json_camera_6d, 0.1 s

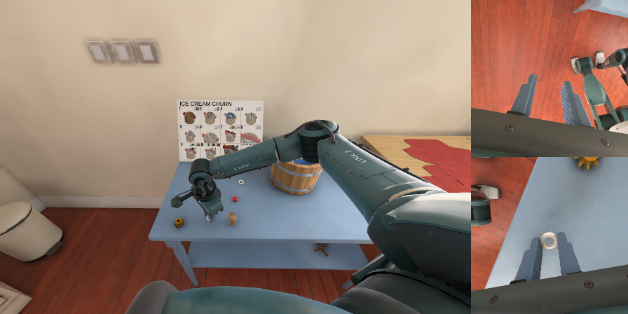R -89 203 580, 1 77 63, -65 -48 59, 22. L -444 108 235, 0 78 63, 100 3 -4, 34. Base. Head -23 39. Camera 562, 0 -78 -63
{"right": {"position": [-0.089, 0.203, 0.580], "rotation": [-0.760, 0.416, -0.499, -0.650, -0.477, 0.592], "gripper": 0.022}, "left": {"position": [-0.444, 0.108, 0.235], "rotation": [0.052, -0.626, 0.778, 0.999, 0.033, -0.040], "gripper": 0.034}, "base": [0.000, 0.000, 0.000], "head": [-0.401, 0.680]}

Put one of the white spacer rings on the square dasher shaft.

{"right": {"position": [-0.055, 0.157, 0.569], "rotation": [-0.829, 0.360, -0.429, -0.559, -0.520, 0.645], "gripper": 0.011}, "left": {"position": [-0.444, 0.108, 0.234], "rotation": [0.052, -0.627, 0.778, 0.999, 0.033, -0.040], "gripper": 0.034}, "base": [0.000, 0.000, 0.000], "head": [-0.400, 0.680]}
